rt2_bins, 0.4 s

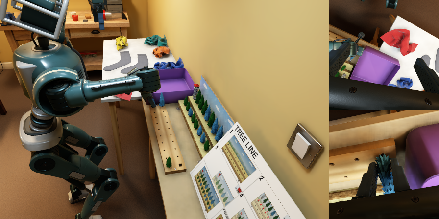R 478 -39 28, 43 -8 -90, 18 98 0, 24. L 269 103 446, 0 0 -100, 0 100 0, 110. Base. Camera 86 -974 758, 35 71 -61, 90 -42 3

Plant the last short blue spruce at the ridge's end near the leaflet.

0 128 128 134 128 128 128 207 128 128 128 128 128 128 0 128 128 128
